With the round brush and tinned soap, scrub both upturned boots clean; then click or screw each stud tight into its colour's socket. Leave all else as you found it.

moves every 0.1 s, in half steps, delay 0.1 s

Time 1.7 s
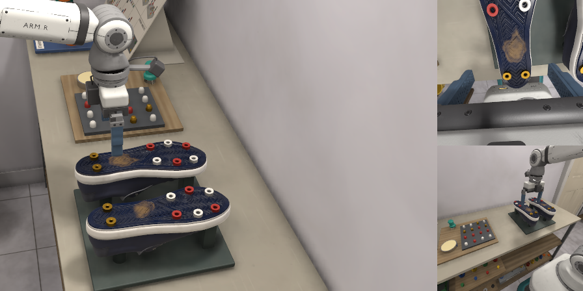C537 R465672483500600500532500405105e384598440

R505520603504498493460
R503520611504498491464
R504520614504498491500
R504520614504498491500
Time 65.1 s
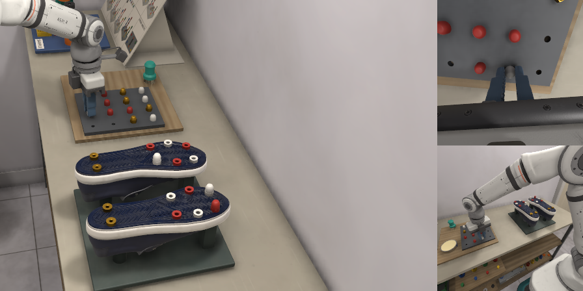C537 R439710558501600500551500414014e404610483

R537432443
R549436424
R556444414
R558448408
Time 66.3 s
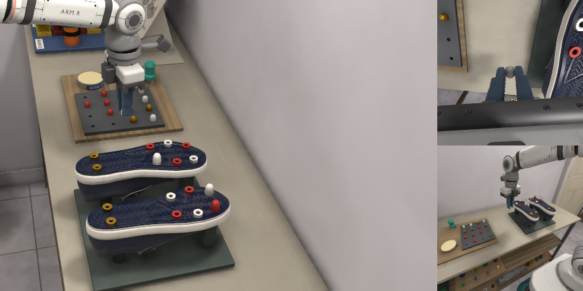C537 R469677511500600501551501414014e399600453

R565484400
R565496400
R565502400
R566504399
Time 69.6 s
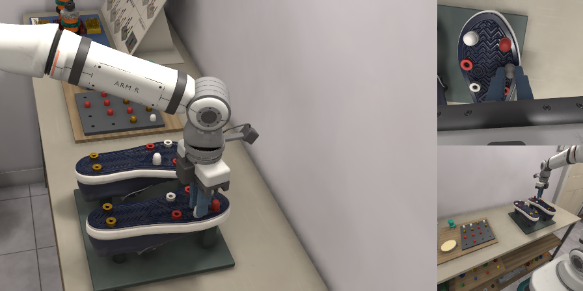C537 R511682445500600500551500414014e421605441

hold
hold
R502496501500500500514
hold
hold
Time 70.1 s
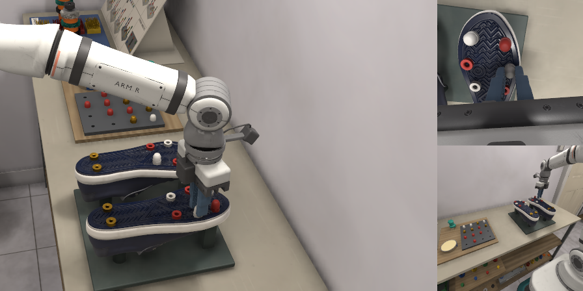C537 R511682445500600500551500414014e421605441

hold
hold
hold
R498490499
R498470499
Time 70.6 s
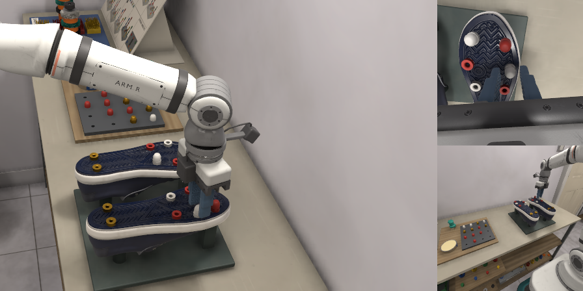C537 R511682446500600500551500414028e421605441

R489458517
R475460550
R460474581
R450488596
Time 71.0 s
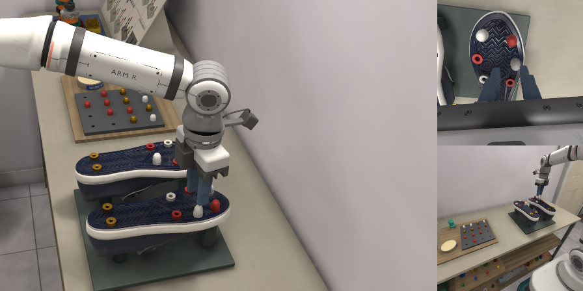C537 R509675449500600500551500414028e418604442

R448498601
R447502603
R447504603
R448502601
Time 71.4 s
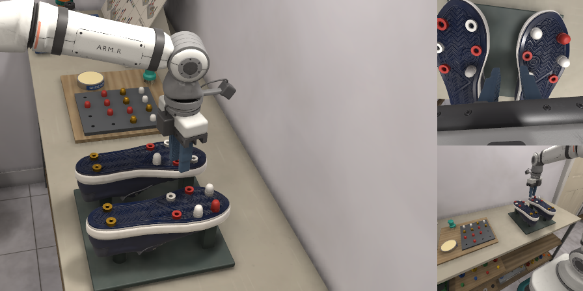C537 R499674469500600500551500414028e410602446

R445502602
R447502603
R447504603
R448508601
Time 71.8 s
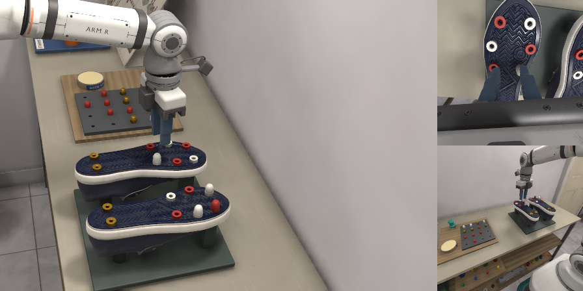C537 R488675490500600499551499414028e406601450

R449516600
R450526598
R450536596
R450544596
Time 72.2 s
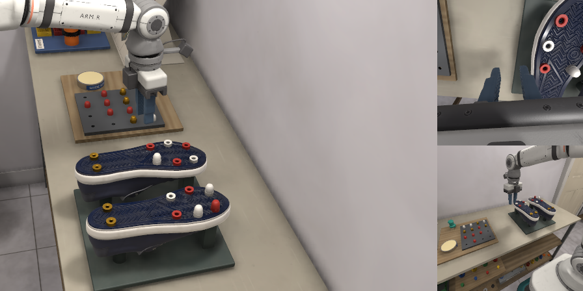C537 R478678510500600499551499414028e405602456

R451546594
R452548592
R452548592
R452548592
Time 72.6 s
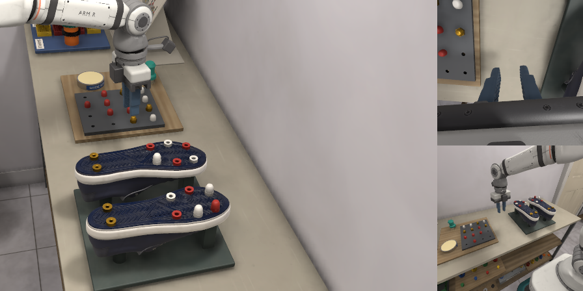C537 R468687529500600499551499414028e407604465

R452548592
R452548592
R454548589
R458544582
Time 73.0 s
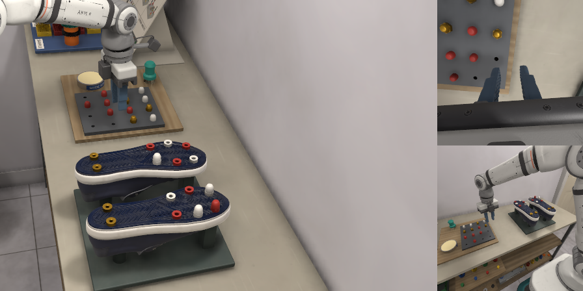C537 R458696548500600499551499414028e409608476

R468538565
R480530541
R490522520
hold
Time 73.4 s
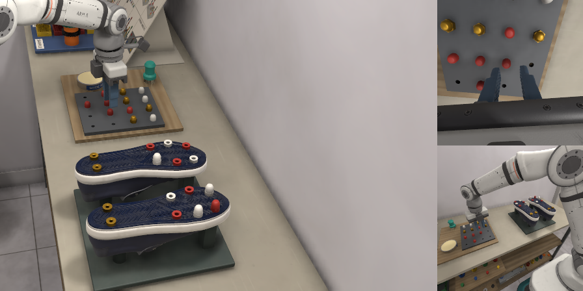C537 R452705562500600499551499414028e409614486

hold
hold
hold
hold
R500516500
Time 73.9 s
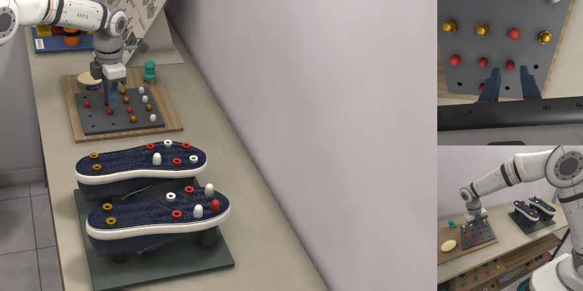C537 R451706562500600500551500414028e410614487

R500532500
R498536499
R498524499
R498512499
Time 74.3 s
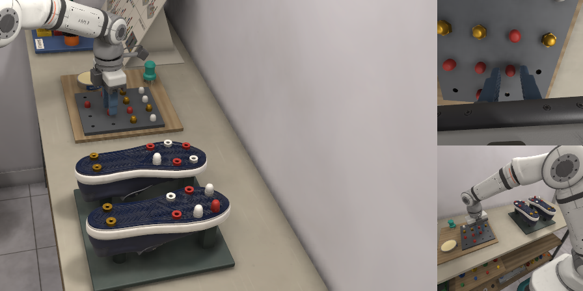C537 R451711562500600499551500414028e410615488

hold
hold
hold
R500498500501500498472
hold
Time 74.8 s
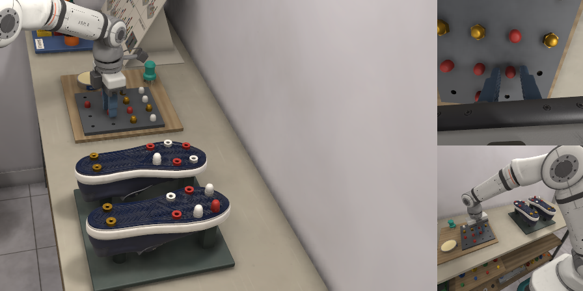C537 R451712562500600500551500414028e411615489

hold
hold
hold
hold
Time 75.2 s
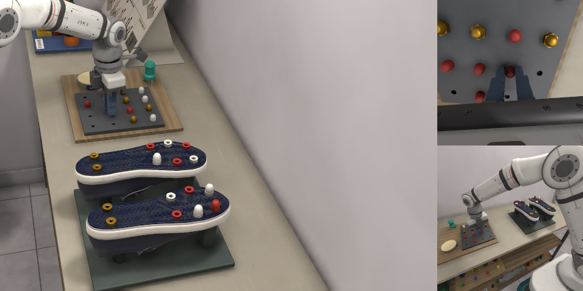C537 R451712562501600500551500414014e410615489

R500492500
R500476500
R508456488
R518440469
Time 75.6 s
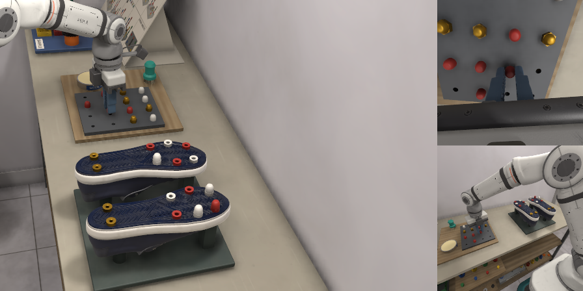C537 R451709562501600500551500414014e410615488

R530434443
R542438425
R547446414
R549450410499500502500
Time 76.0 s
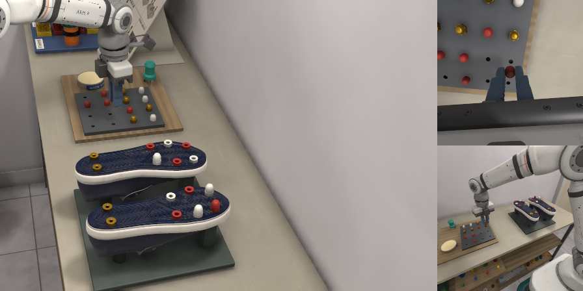C537 R458697550501600500551500414014e409610479

R549450410
R550450408
R549450410
R549448410
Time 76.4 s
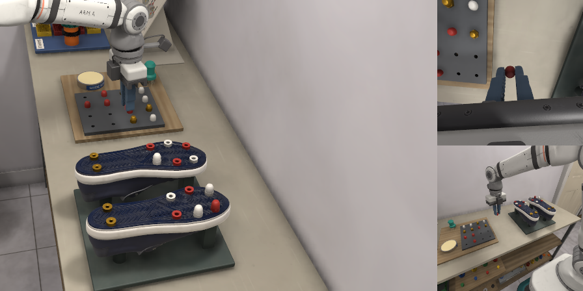C537 R468687532500600501551501414014e408605467

R549450410
R550450408
R550456408
R552464408
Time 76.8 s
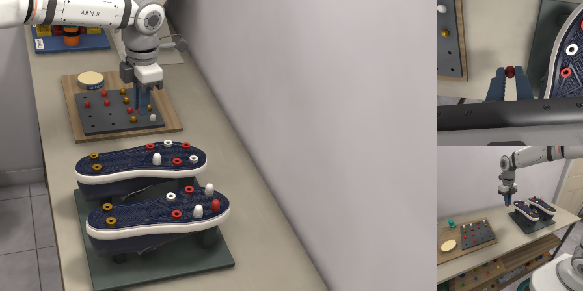C537 R477677514500600501551501414014e406602458

R554478404
R554490400
R554498400
R554502400
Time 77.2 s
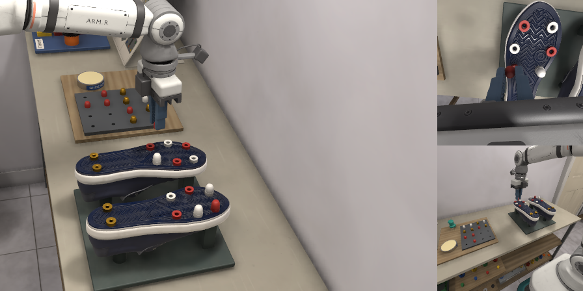C537 R488673494500600501551501414014e407601452

R554504400
R554504400498500499500
R551502405
R548504412
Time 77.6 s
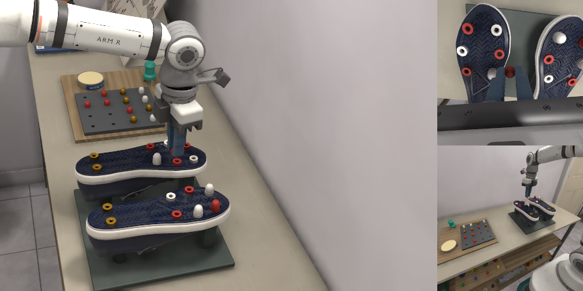C537 R499673474500600501551501414014e411602448

R539508430
R527512455
R513512478
hold
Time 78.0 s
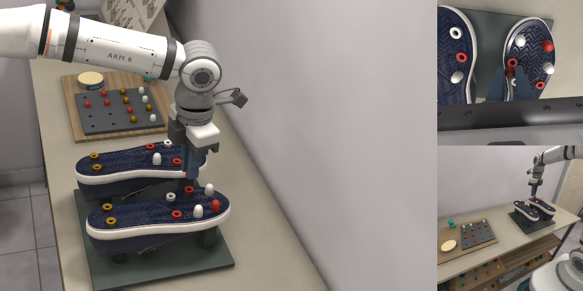C537 R506675462500600500551500414014e416603445

hold
hold
hold
hold
R498514499
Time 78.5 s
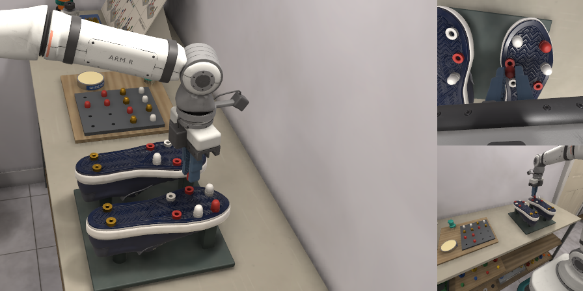C537 R506676461500600500551500414014e416604445

R500526500
R500528500
R500520500
R497516501
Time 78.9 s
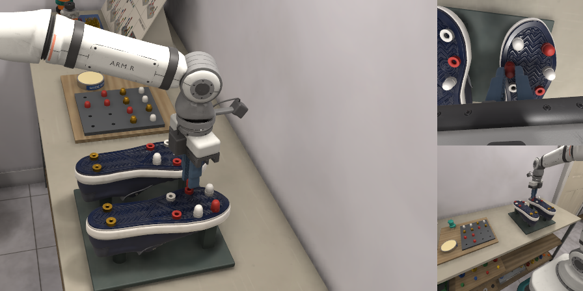C537 R506680461500600500551500414014e417604445

R500516500
R502516501
R500518500
R500526500
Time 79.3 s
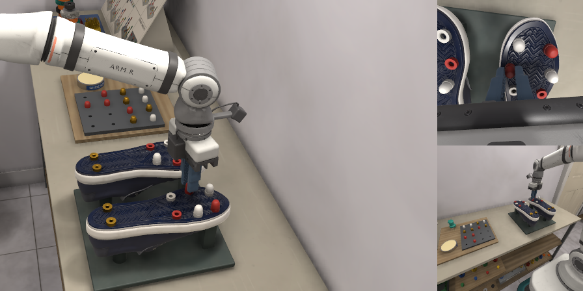C537 R506682461501600500551500414014e417604445

R500532500
R502532501
R502530501
R502516501
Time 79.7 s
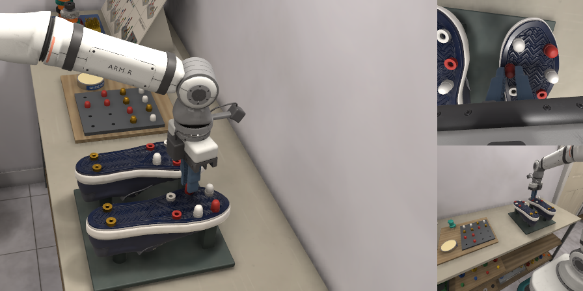C537 R506682461501600500551500414014e417604445

R500502500
R500500500
hold
hold
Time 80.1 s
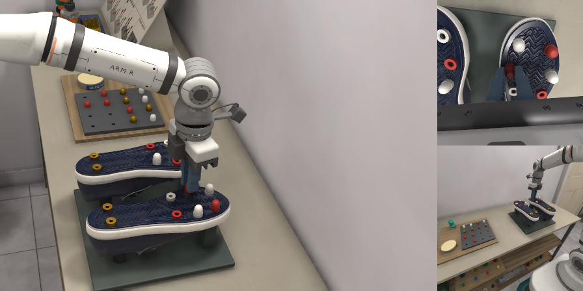C537 R506682461500600500551500414014e417604445

R500500500500500500514
hold
hold
hold
R500498500
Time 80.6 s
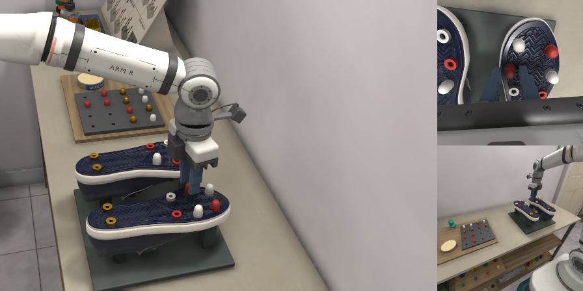C537 R506682461500600500551500414028e417604445

hold
R500488500
R500468500
R492456521
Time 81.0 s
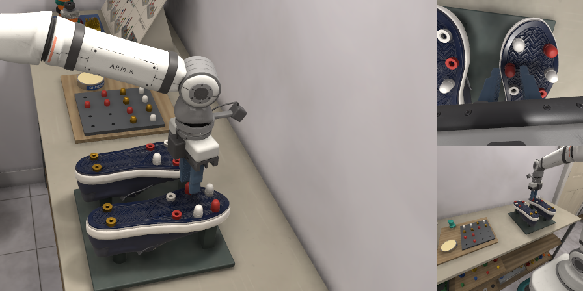C537 R506681461500600500551500414028e417604445

R477460556
R465476590
R457490606
R455500609
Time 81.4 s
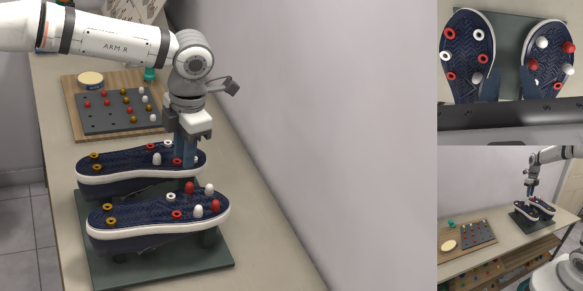C537 R501674473500600500551500414028e413603447

R454502611
R454504611
R455506614
R456512612
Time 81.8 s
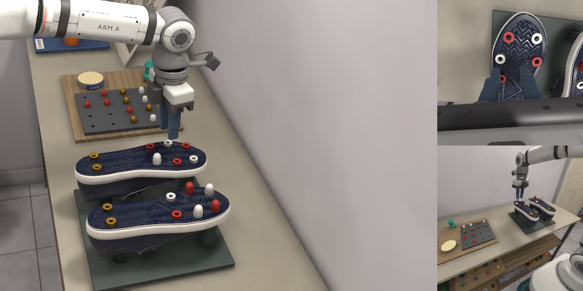C537 R492675496500600500551500414028e411603453

R455522609
R457534606
R458542604
R459548602
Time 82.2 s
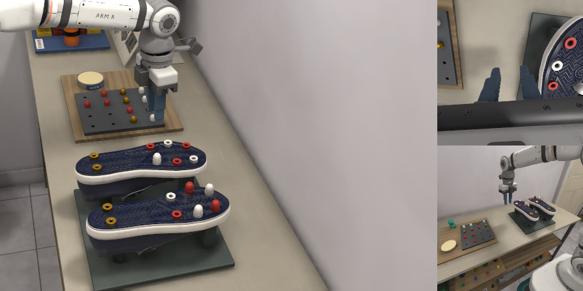C537 R483680518500600500551499414028e411604460

R459550602
R459550600
R459550600
R459550600
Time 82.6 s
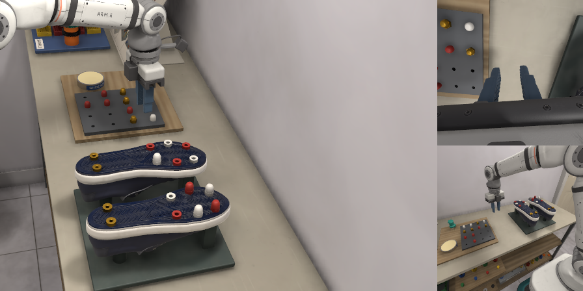C537 R475690538500600499551499414028e414608471

R459550602
R460548599
R463546589
R471540568
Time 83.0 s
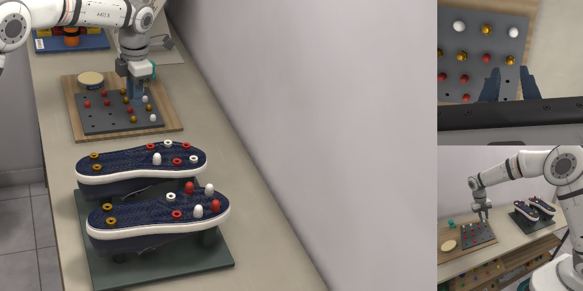C537 R467700559500600499551499414028e416615484

R481532542
R492522521
R498510508
hold
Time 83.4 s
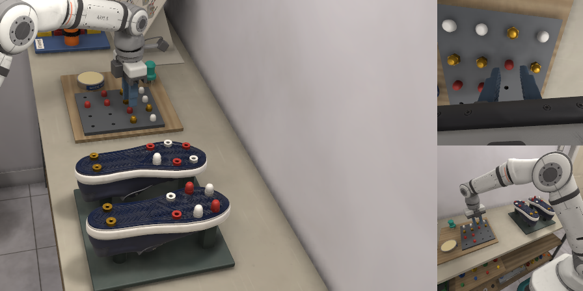C537 R464706567500600500551500414028e416619492

hold
hold
R500516500
R500532500
R498536499
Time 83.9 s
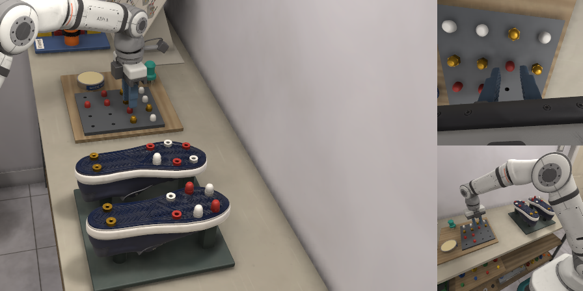C537 R464708567500600500551500414028e417620492

R498524499
R498510499
hold
R500500500
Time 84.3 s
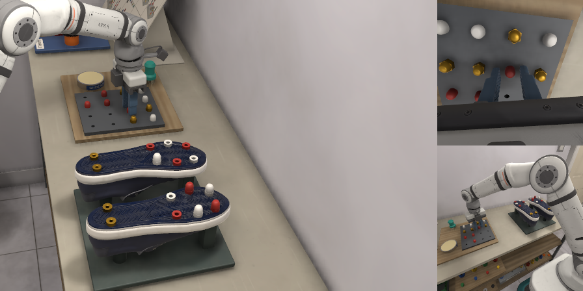C537 R463712567500600500551500414028e417621493

hold
hold
R500500500500500500472
hold
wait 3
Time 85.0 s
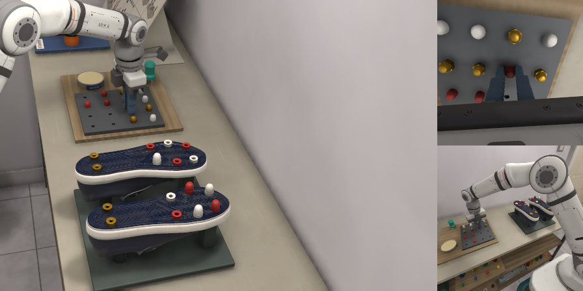C537 R463712567500600500551500414015e417621493

hold
R500490500
R500474500
R504454487
R511438465
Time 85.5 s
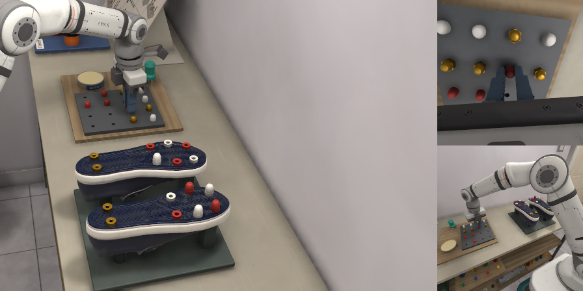C537 R463710567500600500551500414014e417620493

R519434438
R525438417
R529444405
R531446401
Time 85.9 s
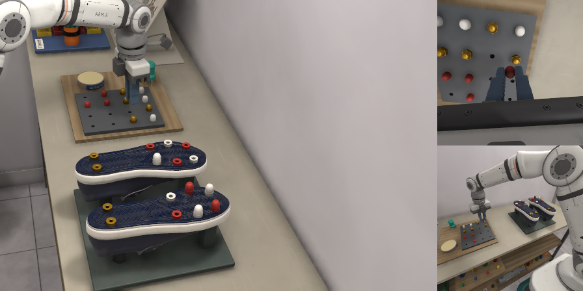C537 R467698556500600500551500414014e415614483

R532446400
R532448400
R531448401
R531448401
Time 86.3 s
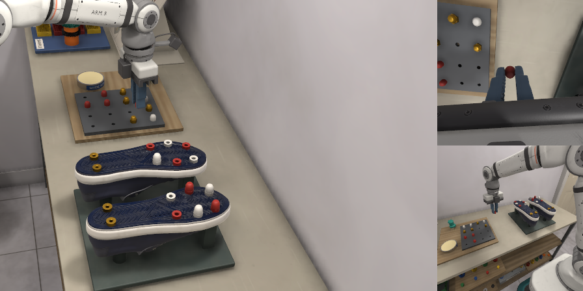C537 R473687536500600501551500414014e412607470

R531448401
R530450399
R531458397
R534470394
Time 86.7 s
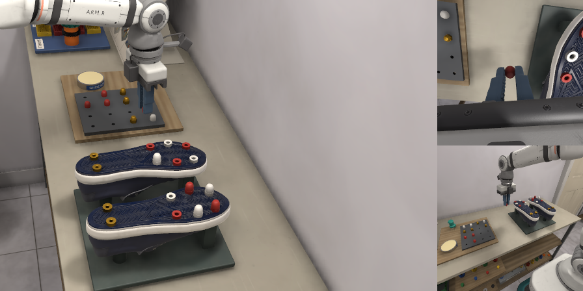C537 R479677516500600501551501414014e408603459

R535482392
R533494392
R532500389
R534502390
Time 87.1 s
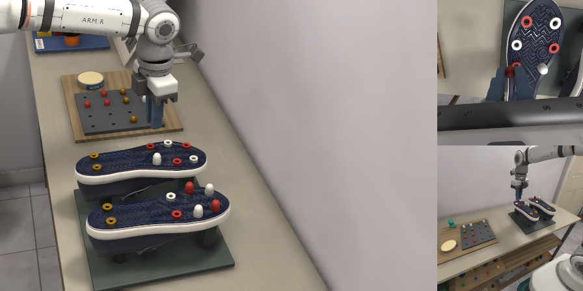C537 R486673494500600501551501414014e405601451

R535502388
R535502388
R534502390
R534502390
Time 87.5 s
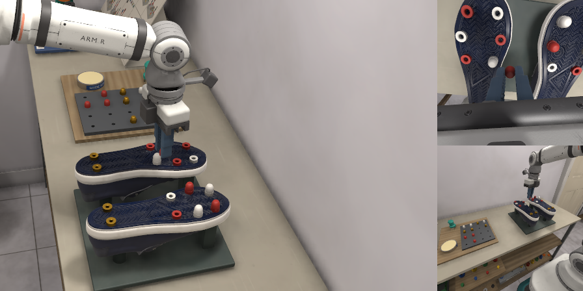C537 R493673472500600501551501414014e405600445

R532502393
R531504401
R523506422
R516512450497500501500
